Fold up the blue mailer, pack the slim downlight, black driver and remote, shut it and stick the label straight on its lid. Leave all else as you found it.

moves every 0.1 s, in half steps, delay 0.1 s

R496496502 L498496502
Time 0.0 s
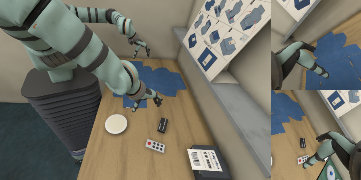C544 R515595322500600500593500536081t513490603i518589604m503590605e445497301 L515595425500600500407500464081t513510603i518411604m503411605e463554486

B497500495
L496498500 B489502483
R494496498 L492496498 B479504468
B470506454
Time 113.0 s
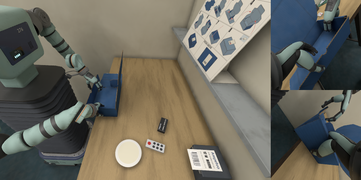C544 R459648351534594507503492600005t512531603i517549604m504550604e383615291 L442636389500600500404500528048t513491604i518431605m503430605e389623457

L516498500
L516498500500500500500
L514498500
L510498500t500498500
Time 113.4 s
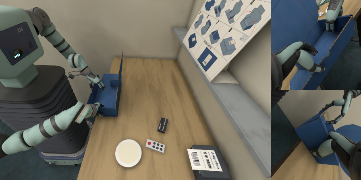C544 R459648351534594507503492600005t512531603i517549604m504550604e383615291 L446636389500600500404500528051t513494604i518431605m503430605e391622456

Lt500496500
hold
Lt499495500
Lt499494500
R500510500
R500512500 Lt499493500
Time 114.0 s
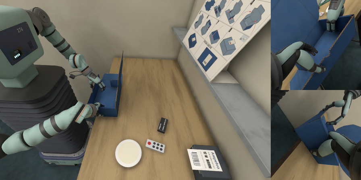C544 R459648351534594507503492600005t512531603i517549604m504550604e383615291 L446636389500600500404500528051t513494604i518431605m503430605e392621456

R500516498
R500518498 Lt499493500
R500522498 L502498500
R500524496 Lt499493500
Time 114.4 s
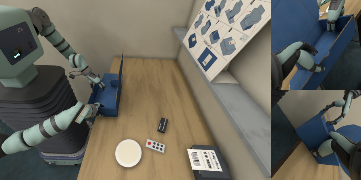C544 R459648351533594507503492600005t511531603i517549604m504549604e383615291 L446636389500600500404500528049t513491605i518431605m503430605e392621456

hold
R500522496
Lt499496500
hold
hold
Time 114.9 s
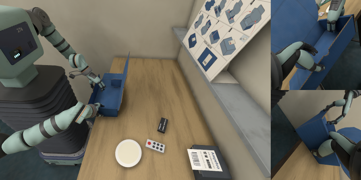C544 R459648351533594507503492600005t511531603i517549604m504549604e383615291 L446636389500600500404500528047t513490605i518431605m503430605e392621456

L500500498
L496498498t499497499
L494486500
L496472500
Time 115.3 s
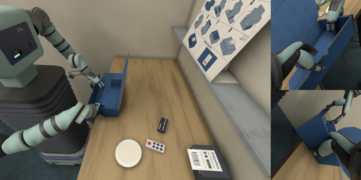C544 R459648351533594507503492600005t511531603i517549604m504549604e383615291 L445635389500600500404500528045t512488604i518431605m503430605e391621456

L500456498t500502500e514496484
L502444500500504500500t501503500e532486494
L506454506498512498500t501503501e532482516
L512470514496520494500
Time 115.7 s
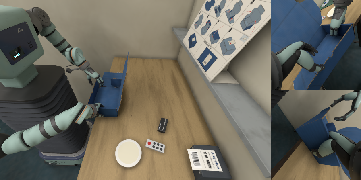C544 R459648351533594507503491600005t511531603i517549604m504549604e383615291 L445625390501600499405501531046t512489604i518431605m503430605e394620454

L516484520496526492500
L518492522494532492500i500501500m500501500
L518496522494534492500
L520496522494532492500m500501500
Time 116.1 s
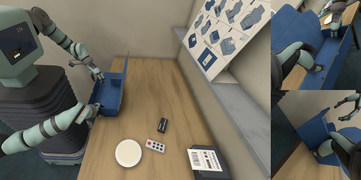C544 R459648351533594507503491600005t511531603i517549604m504549604e383615291 L448623394506600495414508550047t513491605i518431605m503431605e398616466

L520494522492532492500t500495500i500503500m500501500
L518494522492534490500t500499500i500501500
L518496522494532490500t500497500i500503500m500502500
L518496520496532492500t500500499i500501500m500501500
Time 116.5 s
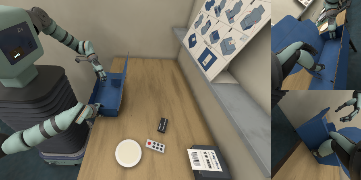C544 R459648351533594507503491600005t511531603i517549604m504549604e383615291 L452622399512599488430517570044t513488605i518433605m503432605e399610479

L520498518500532490500i500499500
L520500516506530488500t500501500i500499500
L518500514510530486500
L516502514510530486500
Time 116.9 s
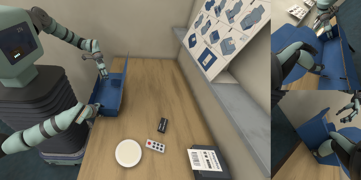C544 R459648351533594507503492600005t511531603i517549604m504549604e383615291 L457621403517598486451520585043t513488604i518433605m503433605e400604487

L516502514510530486500
L518502514512530486500t500499500
L518502514512530488500i500501500m500501500
L518502514510530488500
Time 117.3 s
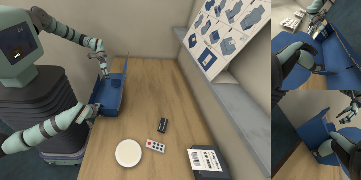C544 R459648351533594507503492600005t511531603i517549604m504549604e383615291 L460622407525596489474517595043t513488605i518433605m503433605e403598490

L516502514510530486500
L516502514512528486500t500499500
L518502514512528486500
L518502514512530486500
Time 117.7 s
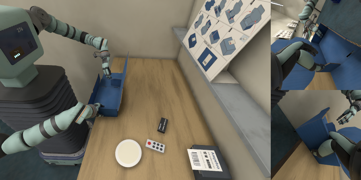C544 R459648351533594507503492600005t511531603i517549604m504549604e383615291 L464623410533594491498511599042t513488605i518434605m503434605e406594492

L516504514512530488500i500501500m500501500
L516506512510526488500
L512518508506520490500t500495500i500503500m500502500
L506532504504512494500t500499500i500501500
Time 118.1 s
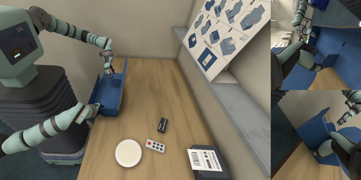C544 R459648351533594507503492600005t511531603i517549604m504549604e383615291 L468625414540591490520502598041t513487605i518434605m503434605e408591492

L502542502t500496500i500503500m500502500e490524488
L502546500502500500500t500501500i501500500m500501500e486528486
L502548498i501500500
L500546498t500498500i500502500m500503500
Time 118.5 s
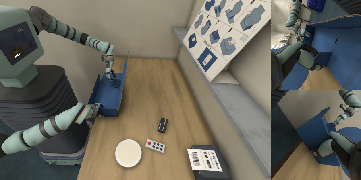C544 R459648351533594507503492600005t511531603i517549604m504549604e383614291 L469635414541591490524500597036t513485605i518436605m504436605e406596490

L500526498t500495500i499503500m500501500
L500506496t500498500i499502500m500502500
L500498498500498500500t500499500
L500498498t500492498i500505499m500504499
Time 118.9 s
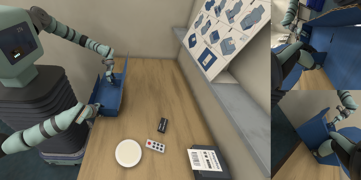C544 R459648351533594507503492600005t511531603i517549604m504549604e383614291 L468640414541591490523500597032t513482605i517439605m504438605e405599488

Lt500498500i500502500m500502500
L502498498500498500500t500496500i500504500m500505500
Lt499498501i500503501
L500498496t500496500i500504500m500505500
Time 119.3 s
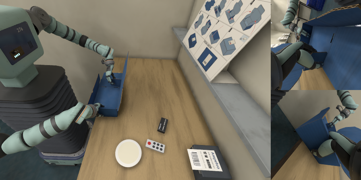C544 R459648351533594507503492600005t511531603i517549604m504549604e383614291 L469640414541591490522500598024t513478604i517442605m504442605e404599488

Lt500496500i500505500m500505500
L500498498500498500500t500495500i500506500m500505500
Lt500496500m500505500
Lt500495500i500506500m500505500
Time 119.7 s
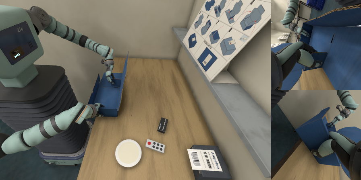C544 R459648351533594507503492600005t511531603i517549604m504549604e383614291 L468640414541591491521500598013t513473605i517448606m504448605e404599488

Lt500495500i500506500m500505500
Lt500495500i500506500m500505500
Lt500495500i500506500m500505500
Lt500495500m500505500
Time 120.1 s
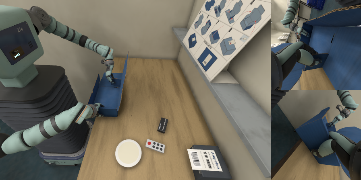C544 R459648351533594507503492600005t511531603i517549604m504549604e383614291 L468640414541591491521500598002t513468605i517454606m504454605e404599488

Lt500492497i500506497m500502498
Lt502482492i499512494m500505497
Lt503473486i498517491m500508495
Lt503473486i498518491
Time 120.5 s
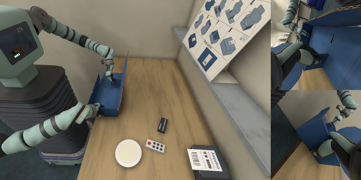C544 R459648351533594507503492600005t511531603i517549604m504549604e383614291 L468640414541591491521500598000t513466604i517456605m503455605e404599488

L502500496i498519491m501509495
L504500496
hold
hold
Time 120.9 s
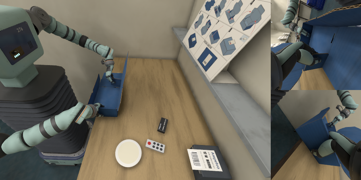C544 R459648351533594507503492600005t511531603i517549604m504549604e383614291 L469640414541591491521501598000t513466604i518457606m503456605e404599488

R500514498t503512496i500493498m500497499e490512510 L502500498
R500508498t504520491i500488496m500494498
R500506500t505522489i499487494m500493497 L500500498502498500500
R500504500500500496500t505523489i499486494m500492497 L498500498502496500500
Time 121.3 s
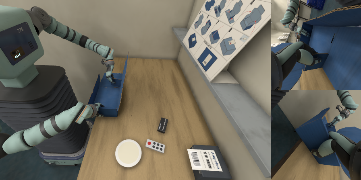C544 R459648351533594507503492600004t511532603i518548604m504549604e383615291 L469640414541591491521500598000t513466604i518457606m503456605e405599488

Rt504523489 L496502496500496500500
R500504500 L496504496500496500500
L494504498500496500500
L494504498500494500500
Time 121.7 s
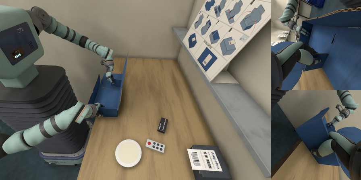C544 R459648351534594506503492600004t512532603i518548604m504549604e382615291 L468641413542591493518500598000t513466604i518457606m503456605e404600488

R500504498 L494504496500494500500
L494504496500496500500
hold
hold
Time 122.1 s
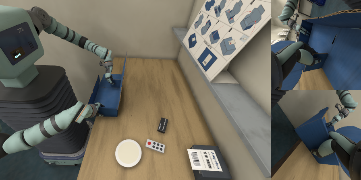C544 R459648351534594506503493600004t512532603i518548604m503549605e382615292 L467642413542591494514500599000t513466604i518456606m503456604e402601488

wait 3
L498500498
hold
hold
Li498519490m501507497
hold
hold
L498500498
L496504498
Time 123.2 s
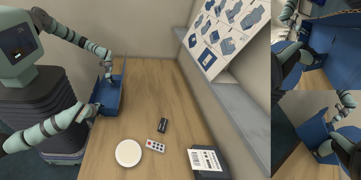C544 R459648351534594506503493600004t512532603i518548604m503549605e382615292 L467642413542591494514500599000t513466604i518457606m505456605e402601488

L494504498
L496504498
R500508496 L498504498
R502514496502498500500
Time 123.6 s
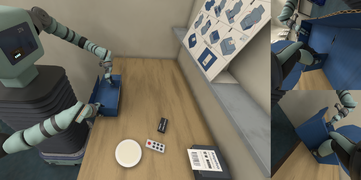C544 R459648351534594506503493600004t512532603i518548604m503549605e382615292 L467643413542591494514500599000t513466604i517457606m505457605e402602488

R502518496502496500500 L498502498
R502522496
R502522494502496498500
R502522494
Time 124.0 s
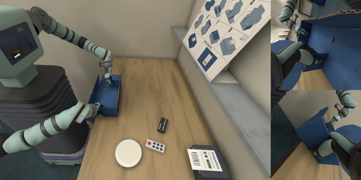C544 R459648351533594506503493600004t511532603i518547604m503548604e383615292 L466643413542590494514500599000t513466604i517457606m505457605e402602488

hold
hold
Rt502512495i499493497m500496498
Rt500499500i500499500m500499500 Lt504473486
Ri500501500m500501500
